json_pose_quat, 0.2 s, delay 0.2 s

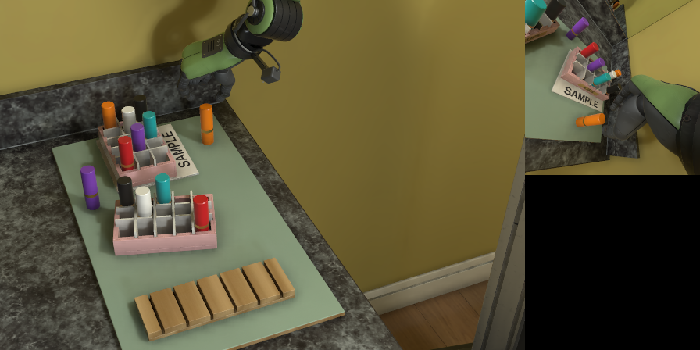R 124 -622 106, -32 -27 -91, 56 -82 5, 20, tips 15 23 124, 15 72 126, 6 43 74, -10 41 66. Base. Camera 1030 86 814, -66 -43 -61, -55 84 0
{"arm": {"position": [0.124, -0.622, 0.106], "rotation": [0.086, 0.934, 0.284, -0.199], "gripper": 0.020, "thumb": [0.015, 0.023, 0.124], "index": [0.015, 0.072, 0.126], "middle": [0.006, 0.043, 0.074], "ring": [-0.010, 0.041, 0.066]}, "base": [0.000, 0.000, 0.000]}

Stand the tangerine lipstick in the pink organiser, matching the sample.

{"arm": {"position": [0.126, -0.621, 0.077], "rotation": [0.079, 0.942, 0.257, -0.201], "gripper": 0.010, "thumb": [0.015, 0.029, 0.124], "index": [0.015, 0.062, 0.126]}}
